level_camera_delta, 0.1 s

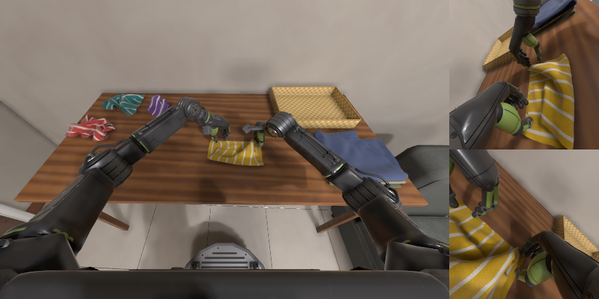R 150 545 472, 0 100 0, -10 0 100, 31, tips 15 24 124, 21 69 125, 4 70 125, -12 70 122, -28 72 109. L -19 538 480, 0 100 -1, -88 0 -47, 26, tips 15 -26 125, 21 -67 125, 4 -67 125, -12 -68 121, -28 -70 109. Base. Head 0 52. Camera 1351, 0 79 61, 100 0 0

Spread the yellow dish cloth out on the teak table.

R500500500500500500501t500500500i500500500m500500500r499499500l500500500 L506505499500518500499t500500499i500500500m500500500r500500500l500500500 B500500500 E501500
